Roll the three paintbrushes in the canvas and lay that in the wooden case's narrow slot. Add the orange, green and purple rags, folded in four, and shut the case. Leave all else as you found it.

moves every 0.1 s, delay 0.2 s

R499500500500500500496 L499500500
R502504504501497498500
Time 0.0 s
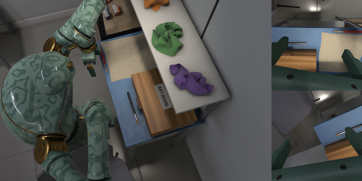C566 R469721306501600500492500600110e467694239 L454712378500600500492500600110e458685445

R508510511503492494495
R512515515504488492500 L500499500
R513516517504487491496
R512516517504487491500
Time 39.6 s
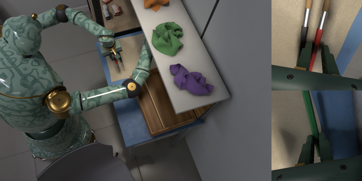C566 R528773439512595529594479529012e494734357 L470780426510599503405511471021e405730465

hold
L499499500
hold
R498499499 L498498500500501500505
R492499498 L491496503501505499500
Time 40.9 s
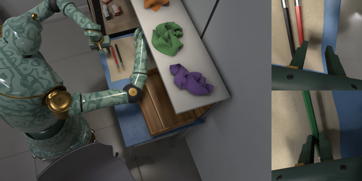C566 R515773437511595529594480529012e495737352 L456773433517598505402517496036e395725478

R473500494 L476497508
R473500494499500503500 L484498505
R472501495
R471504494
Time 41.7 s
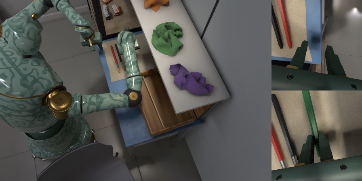C566 R491776432506596527595485528012e496740348 L446772437517598505401517497036e387724485

R493501498
hold
hold
R499502500
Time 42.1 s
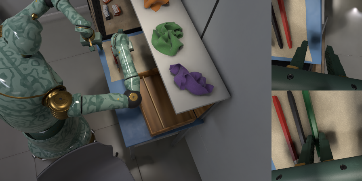C566 R485778431506596527595486529012e496742347 L446772437517598505401517497036e387724485

R499506500
R498508499
R498508499500500500510
R499504499500500500505
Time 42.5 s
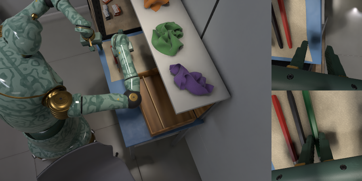C566 R485780431506596527595486529012e496742347 L446772437517598505401517497036e387724485

R500501500
hold
R500499500500500500504
hold
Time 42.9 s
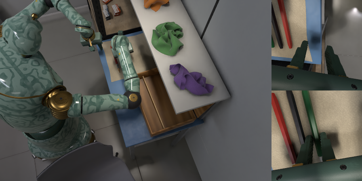C566 R484782431506596527595486529017e495743347 L446772437517598505401517497036e387724485

R500498500
R500493499
R500488498500500500503
R500485498
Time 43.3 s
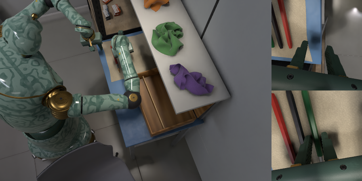C566 R485781431506596527595486529021e495743347 L446772437517598505401517497036e387724485

R500487498
R500491499
hold
hold
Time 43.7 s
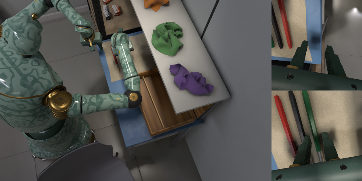C566 R485776430506596527595486529024e496740347 L446772437517598505401517497036e387724485

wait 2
R495496484 L500499500500503501497
R491492470500500500503 L500499500500506501500
R489489463 L499499499500507502500
R489491464499501500500 L499499499501507502497
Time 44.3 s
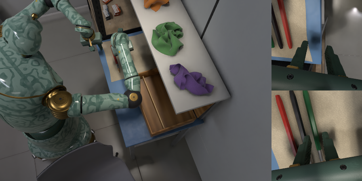C566 R484775428506596527595486529024e496740345 L446772437516599505401516498033e387724485

R489497470496506501500 L499500500501507502500e502501499
R488501476493511503500 L501500500501507502500
R488504481491514504500 L506503503499504503500
R488505482490515504500 L513505504499502505496
